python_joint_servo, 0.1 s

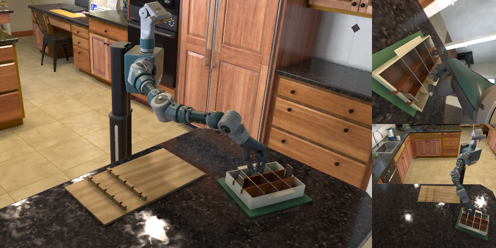R joints 78 57 -54 36 90 -65 -81, 658 -589 1032, 27 -36 -89, 74 67 -5, 13, tips 15 33 124, 24 60 125, 7 61 125, -10 40 66, -21 39 59. Torso joints 709. Base. Camera 586 -1868 1804, -15 89 -43, 98 19 6
arm.servo_j([1.359, 0.999, -0.950, 0.633, 1.575, -1.133, -1.412])
arm.gripper.move(0.013)
arm.move_thumb(0.015, 0.033, 0.124)
arm.move_index(0.024, 0.060, 0.125)
arm.move_middle(0.007, 0.061, 0.125)
arm.move_ring(-0.010, 0.040, 0.066)
arm.move_little(-0.021, 0.039, 0.059)
torso.move(0.709)
base.move(0.000, 0.000, 0.000)

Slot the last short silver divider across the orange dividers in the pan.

arm.servo_j([1.390, 1.004, -0.966, 0.642, 1.570, -1.152, -1.396])
arm.gripper.move(0.021)
arm.move_thumb(0.015, 0.027, 0.124)
arm.move_index(0.024, 0.066, 0.125)
arm.move_middle(0.006, 0.067, 0.125)
arm.move_ring(-0.010, 0.040, 0.065)
arm.move_little(-0.022, 0.040, 0.059)
torso.move(0.710)
